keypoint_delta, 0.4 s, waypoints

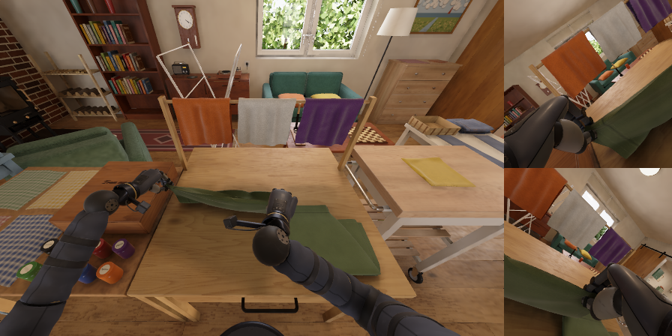R 81 454 330, 15 87 46, 27 -49 83, 0, tips 15 44 122, 22 55 127, 3 53 125, -12 47 122, -28 49 110. L -327 486 448, 16 87 47, -27 50 -83, 0, tips 18 -39 124, 22 -55 127, 2 -46 125, -12 -47 122, -27 -49 109. Base. Head 0 41. Camera 1436, 0 66 75, 100 0 0

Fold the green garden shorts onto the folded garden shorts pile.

R509516485492505492491507494t505529484i497475489m501491496r500500500l500500500 L504511464493502495492503496t503465481i496528487m502507494r500500500l500499500 B500500500
